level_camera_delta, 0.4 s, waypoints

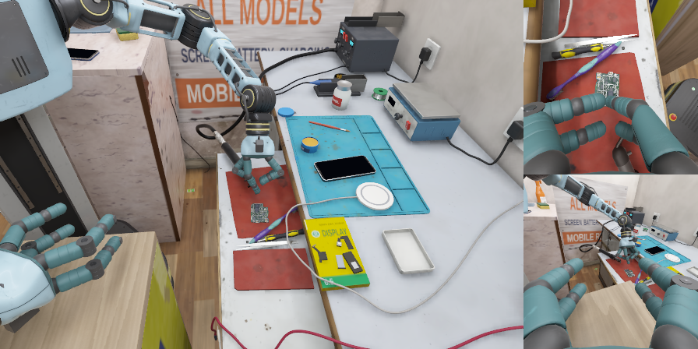R -227 352 264, 34 21 92, 94 -13 -32, 66, tips 19 -41 131, 19 42 131, -19 41 131, -19 -41 131. L 10 572 565, 2 83 -56, -100 0 -4, 0, tips 1 0 132, 19 -13 105, -19 -13 106, -19 13 106. Camera 637, 3 68 73, 100 -4 0

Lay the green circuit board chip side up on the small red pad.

R500500500500500500499t500500500i500500500m500500500r500500500 L500500500500500500603t515560501i500449526m500449526r500551526
